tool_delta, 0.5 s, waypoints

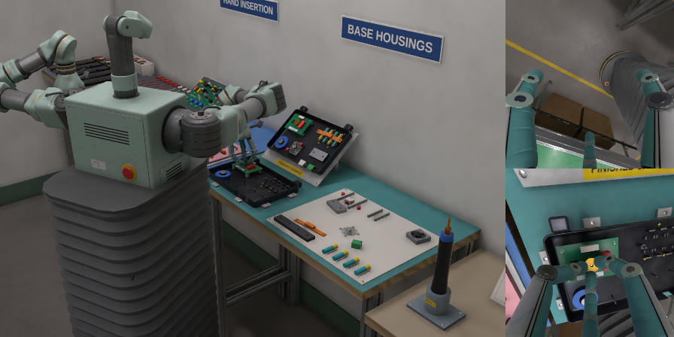R -46 884 1890, 17 98 -9, -3 -8 -100, 11, tips 0 -12 143, 18 5 147, -8 7 144. L -610 670 1814, 0 100 0, 100 0 9, 142, tips 0 82 147, 71 -41 147, -71 -41 147. Base. Camera 1711, -1 44 90, 100 2 0

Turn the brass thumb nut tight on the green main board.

R505500494499500502522t500486504i502507500m485506503 L500501500500500500500 B500500499
